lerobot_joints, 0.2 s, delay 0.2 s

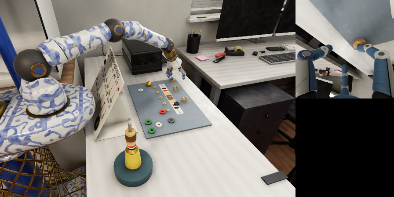R joints -29 75 -15 45 22 34 -100, 749 299 47, 42 19 -89, -39 92 1, 70, tips 0 -43 146, 38 21 145, -37 22 146. Torso joints 577. Base. Camera 284 -670 607, 21 79 -57, 96 -27 -1
{"j1.pos": -28.7, "j2.pos": 74.8, "j3.pos": -14.8, "j4.pos": 44.9, "j5.pos": 22.3, "j6.pos": 34.4, "j7.pos": -100.0, "grip.pos": 50, "thumb_x.pos": 0.0, "thumb_y.pos": -43.3, "thumb_z.pos": 145.5, "index_x.pos": 37.6, "index_y.pos": 21.3, "index_z.pos": 145.3, "middle_x.pos": -37.3, "middle_y.pos": 21.6, "middle_z.pos": 145.6, "t1.pos": 577.1, "forward.pos": 0.0, "left.pos": 0.0, "turn_left.pos": 0.0}

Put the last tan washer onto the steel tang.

{"j1.pos": -28.8, "j2.pos": 71.4, "j3.pos": -13.2, "j4.pos": 52.4, "j5.pos": 22.4, "j6.pos": 31.0, "j7.pos": -102.4, "grip.pos": 49, "thumb_x.pos": 0.0, "thumb_y.pos": -42.6, "thumb_z.pos": 145.1, "index_x.pos": 37.5, "index_y.pos": 21.4, "index_z.pos": 145.4, "middle_x.pos": -37.4, "middle_y.pos": 21.6, "middle_z.pos": 145.7, "t1.pos": 577.1, "forward.pos": 0.1, "left.pos": 0.1, "turn_left.pos": 0.0}
